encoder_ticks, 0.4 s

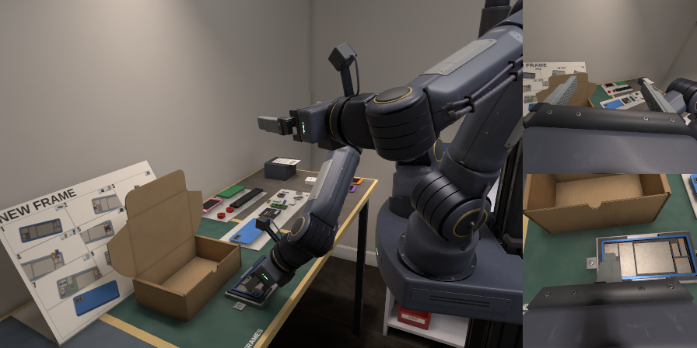R joints -57 83 4 63 111 -62 115, 468 251 41, 66 -17 -73, -25 -97 0, 0. L joints 28 -15 -20 111 67 88 75, 349 315 448, 69 -72 -7, -71 -70 10, 110. Torso joints 555. Camera 243 918 549, 26 -91 -32, -97 -26 -4
1394,2992,2093,2762,3311,1346,3354,0,2367,1872,1821,3313,2805,3047,2901,110,555

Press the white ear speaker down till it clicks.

1396,3007,2090,2758,3305,1353,3364,0,2367,1874,1820,3312,2805,3047,2901,110,555
